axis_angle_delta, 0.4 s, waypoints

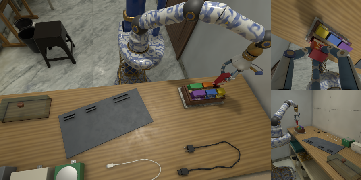R 438 451 980, 1 -4 -100, 2 -100 4, 33, tips 0 -23 146, 23 13 146, -21 13 146. Base. Camera 836 -171 1610, -49 12 -87, 13 99 6

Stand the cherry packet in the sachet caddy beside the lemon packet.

position: -0.4 0.3 -0.9; rotation: 0.31 0.95 0.01 1.1; gripper: 1.9; thumb: 0.0 0.3 -0.1; index: -0.9 -0.4 -0.4; middle: 0.9 -0.2 -0.3
base: 0.0 0.0 0.0
